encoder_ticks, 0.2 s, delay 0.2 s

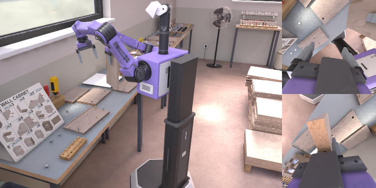R joints 88 2 117 79 13 155 20, 479 52 1090, 4 -1 -100, 22 98 0, 22. L joints 168 29 14 94 12 -102 17, 459 276 1172, -10 -19 -98, -45 -87 21, 94. Torso joints 740. Base. Camera -860 1262 1663, 59 -69 -42, -75 -66 1
3044,2074,3379,2951,2198,3812,2274,22,3961,2380,2204,3118,2189,886,2240,94,740,0,0,2048

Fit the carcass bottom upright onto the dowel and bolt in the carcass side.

3057,2086,3371,2964,2242,3809,2302,0,3963,2381,2203,3121,2188,888,2239,94,741,0,0,2048
